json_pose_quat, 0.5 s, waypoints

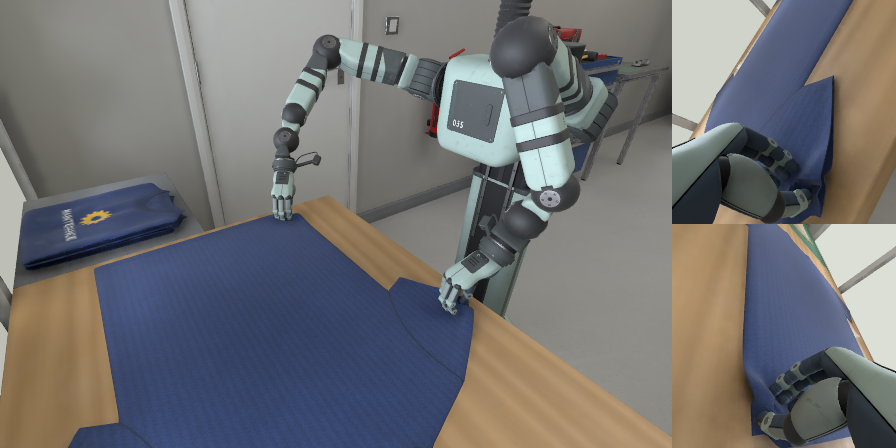R 536 -225 14, 1 2 -100, 62 78 2, 18, tips 12 21 105, 18 51 106, 4 52 105, -10 52 102. L 423 255 14, 2 0 -100, -97 26 -2, 18, tips 12 -20 105, 18 -50 105, 4 -52 105, -10 -52 102. Base. Camera 912 569 517, -47 -71 -52, -83 56 0
{"right": {"position": [0.536, -0.225, 0.014], "rotation": [0.000, 0.329, 0.944, 0.011], "gripper": 0.018, "thumb": [0.012, 0.021, 0.105], "index": [0.018, 0.051, 0.106], "middle": [0.004, 0.052, 0.105], "ring": [-0.010, 0.052, 0.102]}, "left": {"position": [0.423, 0.255, 0.014], "rotation": [0.009, -0.609, 0.793, -0.008], "gripper": 0.018, "thumb": [0.012, -0.020, 0.105], "index": [0.018, -0.050, 0.105], "middle": [0.004, -0.052, 0.105], "ring": [-0.010, -0.052, 0.102]}, "base": [0.000, 0.000, 0.000]}

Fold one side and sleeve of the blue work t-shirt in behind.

{"right": {"position": [0.537, -0.223, 0.010], "rotation": [-0.001, 0.329, 0.944, 0.007], "gripper": 0.000, "thumb": [0.013, 0.032, 0.105], "index": [0.018, 0.039, 0.105], "middle": [0.004, 0.043, 0.105], "ring": [-0.010, 0.040, 0.103]}, "left": {"position": [0.428, 0.254, 0.011], "rotation": [0.009, -0.608, 0.794, -0.008], "gripper": 0.000, "thumb": [0.012, -0.030, 0.105], "index": [0.018, -0.039, 0.105], "middle": [0.004, -0.043, 0.105], "ring": [-0.010, -0.041, 0.102]}}
